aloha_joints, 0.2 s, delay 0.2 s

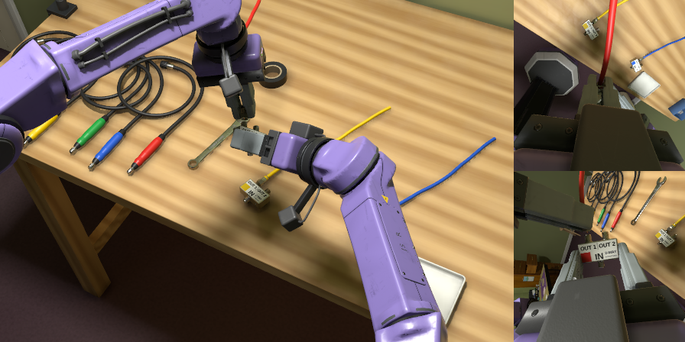R joints 107 32 76 82 148 50 152, 575 46 1053, 5 91 -41, 61 -35 -71, 54. L joints 143 -12 6 57 40 -96 77, 606 92 1080, 7 -9 -99, 60 -80 11, 10. Torso joints 661. Camera 92 -438 1865, 43 44 -79, 63 -77 -8
[2.500, -0.215, 0.102, 0.987, 0.694, -1.684, 1.348, 0.11, 1.872, 0.554, 1.327, 1.437, 2.586, 0.878, 2.655, 0.57, 0.661]

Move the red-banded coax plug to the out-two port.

[2.479, -0.213, 0.098, 0.965, 0.692, -1.687, 1.347, 0.07, 1.871, 0.554, 1.327, 1.436, 2.587, 0.879, 2.655, 0.47, 0.661]
